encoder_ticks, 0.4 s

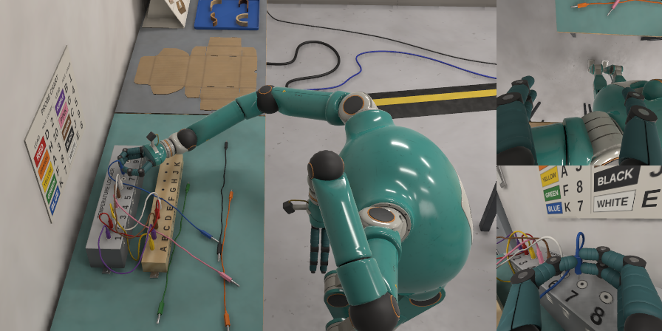R joints 84 53 -71 63 -125 -19 -63, 792 -150 138, 80 60 0, 60 -80 0, 2, tips 0 -11 130, 12 8 131, -12 9 131. L joints 118 107 -35 132 -33 115 -17, 224 291 350, 0 0 -100, 0 -100 0, 126, tips 0 75 145, 12 -74 147, -12 -74 147. Torso joints 413. Base. Camera 348 1209 1449, 3 -73 -69, -100 -4 0
3002,2648,1236,2761,630,1834,1328,2,0,-11,130,12,8,131,-12,9,131,3385,3260,1655,3549,1674,3361,1850,126,0,75,145,12,-74,147,-12,-74,147,413,0,0,2048

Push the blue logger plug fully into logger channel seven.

2997,2634,1236,2736,621,1810,1320,0,0,9,113,12,-8,120,-12,-9,119,3385,3261,1655,3549,1674,3360,1849,126,0,75,145,12,-74,147,-12,-74,147,413,0,0,2048
